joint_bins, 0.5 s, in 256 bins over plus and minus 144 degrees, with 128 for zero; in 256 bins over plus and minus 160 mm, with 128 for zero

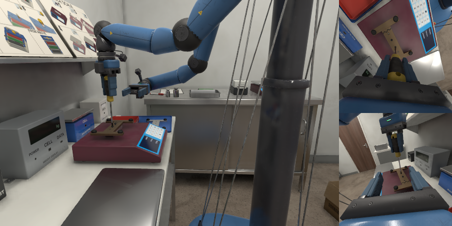R joints 38 8 67 83 -103 74, 472 -252 211, 40 91 -6, 91 -40 0, 70. L joints -34 38 63 0 -102 72, 556 -101 240, 0 0 -100, -62 79 0, 32. Torso joints 831. Base. Camera 463 740 363, -16 -96 -25, -99 17 -1

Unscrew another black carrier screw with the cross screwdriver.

128 128 128 128 128 128 190 128 128 130 128 127 141 0 128 128 128 128
